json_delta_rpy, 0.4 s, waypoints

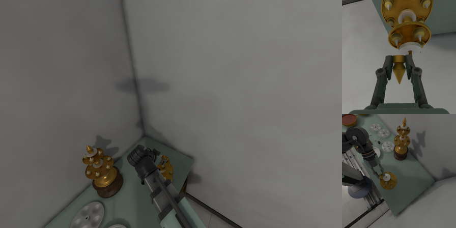R 353 477 303, 58 -9 -81, 14 99 0, 26. Base. Camera 31 216 909, 71 43 -56, 52 -85 0

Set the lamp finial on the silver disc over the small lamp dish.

{"arm": {"position": {"x": 18.0, "y": 23.2, "z": 21.5}, "rotation": {"roll": -2.1, "pitch": -13.7, "yaw": 0.2}, "grip": 0.00}, "base": {"forward": -0.3, "left": 0.0, "turn_left": 0.0}}
